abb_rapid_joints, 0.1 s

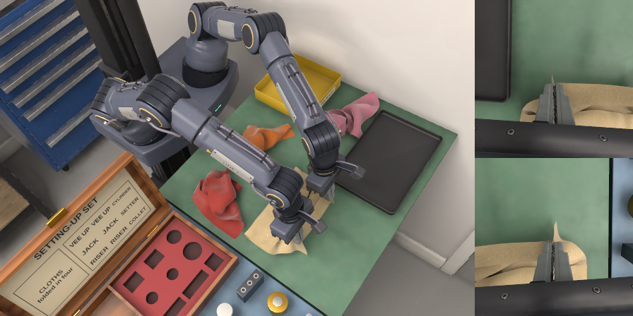R joints -11 56 -14 61 -11 55 7, 659 -187 73, 18 0 -98, 0 -100 0, 2. L joints -25 72 -4 42 -20 66 31, 658 -38 74, 18 0 -98, 1 -100 0, 2. Torso joints 525. Camera 889 -548 1091, -41 38 -83, 78 62 -10
T_ROB_R: MoveAbsJ [-10.6,55.5,-13.7,60.8,-11.1,55.5,7.5], vmax, fine, tool0;
T_ROB_R: g_MoveTo 2.0;
T_ROB_L: MoveAbsJ [-25.4,71.5,-3.9,41.8,-20.4,66.3,30.9], vmax, fine, tool0;
T_ROB_L: g_MoveTo 2.0;
Set_torso [524.8];

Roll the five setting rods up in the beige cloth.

T_ROB_R: MoveAbsJ [-11.8,52.0,-14.2,66.0,-11.6,54.2,8.2], vmax, fine, tool0;
T_ROB_R: g_MoveTo 0.0;
T_ROB_L: MoveAbsJ [-26.8,67.4,-4.3,48.9,-20.6,64.0,32.8], vmax, fine, tool0;
T_ROB_L: g_MoveTo 0.0;
